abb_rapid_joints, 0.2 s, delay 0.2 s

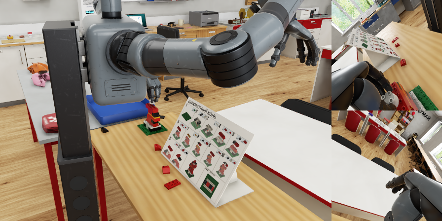R joints 61 85 -34 105 -100 80 -144, 553 -242 533, 1 0 -100, 100 0 1, 96, tips 17 -13 122, 29 106 123, 6 107 125, -18 107 121. L joints 13 110 -77 101 -11 46 38, 293 451 175, 0 0 -100, -20 98 0, 23, tips 17 -25 123, 25 -63 125, 6 -64 125, -13 -42 57. Torso joints 769. Base. Camera -75 -977 760, 27 87 -40, 96 -30 0
T_ROB_R: MoveAbsJ [60.9,85.3,-33.9,105.3,-99.8,80.1,-144.4], vmax, fine, tool0;
T_ROB_R: g_MoveTo 96.0;
T_ROB_R: Set_thumb [16.9,-12.7,121.9];
T_ROB_R: Set_index [29.1,106.0,123.5];
T_ROB_R: Set_middle [5.6,107.0,124.6];
T_ROB_R: Set_ring [-18.0,106.8,121.1];
T_ROB_L: MoveAbsJ [13.1,109.8,-77.1,100.8,-11.0,46.3,38.0], vmax, fine, tool0;
T_ROB_L: g_MoveTo 22.8;
T_ROB_L: Set_thumb [16.5,-24.5,123.4];
T_ROB_L: Set_index [25.0,-63.2,124.9];
T_ROB_L: Set_middle [5.6,-64.4,124.6];
T_ROB_L: Set_ring [-13.5,-42.0,57.3];
Set_torso [769.1];
Set_base [0.0,0.0,0.0];

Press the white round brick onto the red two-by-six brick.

T_ROB_L: MoveAbsJ [13.2,109.1,-77.0,100.0,-11.8,46.5,38.7], vmax, fine, tool0;
T_ROB_L: g_MoveTo 8.0;
T_ROB_L: Set_thumb [19.9,-55.1,112.7];
T_ROB_L: Set_index [24.0,-45.6,118.6];
T_ROB_L: Set_middle [5.6,-49.3,118.3];
T_ROB_L: Set_ring [-13.2,-41.2,57.7];
